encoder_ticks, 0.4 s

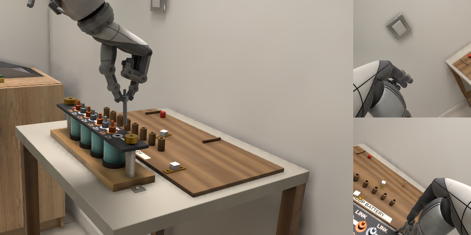R joints 121 81 -99 130 -100 67 -101, 489 -197 160, 4 1 -100, 100 -1 4, 2, tips 16 37 134, 17 61 135, 7 49 68, -11 47 60. L joints 78 90 -36 125 92 -92 57, 539 342 305, 0 0 -100, -100 0 0, 104, tips 9 10 133, 25 -112 135, 6 -113 135, -11 -113 131. Torso joints 586. Base. Camera 111 -868 343, 58 76 -28, 81 -59 7
3424,2968,917,3532,905,2811,900,2,16,37,134,17,61,135,7,49,68,-11,47,60,2930,3073,1642,3472,3089,1005,2691,104,9,10,133,25,-112,135,6,-113,135,-11,-113,131,586,0,0,2048

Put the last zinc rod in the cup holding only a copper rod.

3433,3004,923,3556,926,2824,881,0,17,49,129,19,49,130,7,48,68,-11,46,60,2930,3072,1641,3472,3088,1005,2691,104,9,10,133,25,-112,135,6,-113,135,-11,-113,131,586,0,0,2048
